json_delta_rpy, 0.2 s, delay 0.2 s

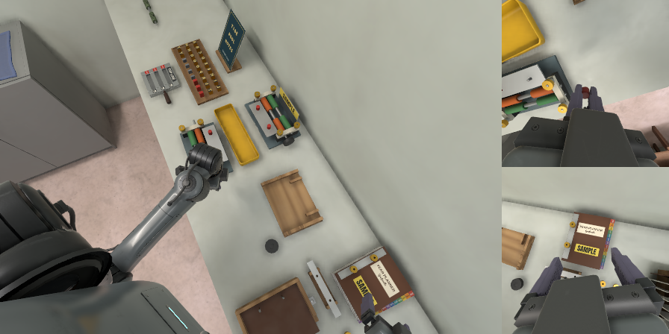R 330 -300 202, 57 0 -82, 0 -100 0, 94. L 310 286 119, 0 -1 -100, -82 -57 0, 15. Base. Head 42 69. Camera 202 37 902, 27 24 -93, 66 -75 0

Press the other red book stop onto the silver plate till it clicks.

{"left": {"position": {"x": 32.6, "y": 32.2, "z": -1.3}, "rotation": {"roll": 0.0, "pitch": -0.4, "yaw": -0.9}, "grip": 0.00}}
